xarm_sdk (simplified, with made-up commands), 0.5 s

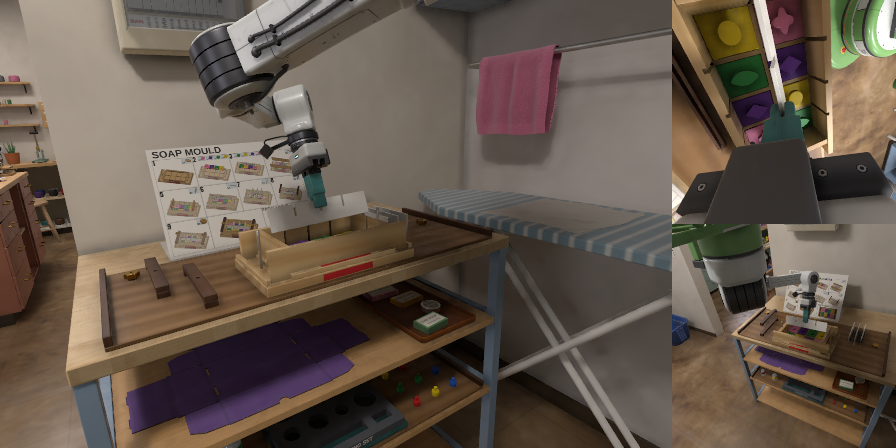R 771 13 985, -34 -2 -94, -94 1 34, 3. Base. Camera 25 407 1162, 83 -49 -26, -51 -86 -5
arm.set_servo_cartesian([771.2, 13.0, 984.7, 160.1, -1.4, -90.0])
arm.set_gripper_position(30)
base.move(0.0, 0.0, 0.0)

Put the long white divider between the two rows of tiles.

arm.set_servo_cartesian([771.1, 14.1, 974.6, 160.2, -0.7, -89.5])
arm.set_gripper_position(2)
